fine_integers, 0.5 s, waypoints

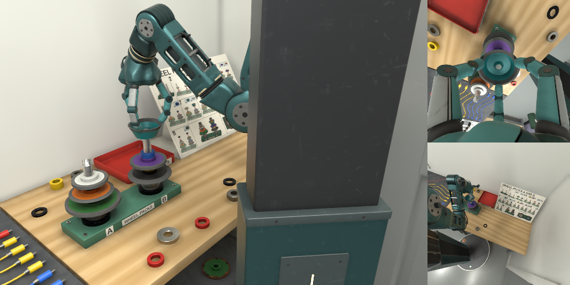R 221 309 226, 0 0 -100, -72 -70 0, 64, tips 0 -39 152, 36 21 153, -36 21 152. Base. Camera -628 198 541, 91 -6 -41, -7 -100 -1
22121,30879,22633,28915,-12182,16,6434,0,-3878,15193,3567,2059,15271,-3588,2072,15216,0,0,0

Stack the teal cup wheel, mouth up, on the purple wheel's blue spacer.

22120,30876,18431,28933,-12196,12,4949,0,-2898,14963,1896,1076,14793,-2001,1179,14785,16,-3,3
